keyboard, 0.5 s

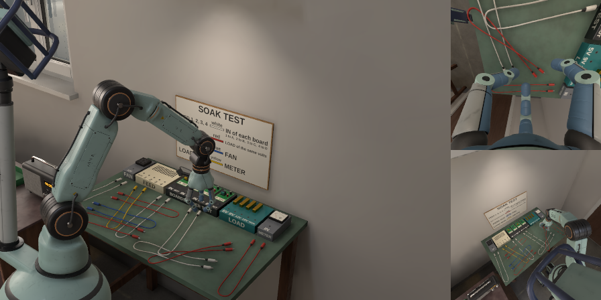R -58 949 1432, 0 100 0, 86 0 51, 47, tips 0 -21 147, 47 27 147, -16 9 147. Base. Camera 1131, 1 45 89, 100 -3 0

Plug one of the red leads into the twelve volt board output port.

> d41 f47 s1 e39 x1
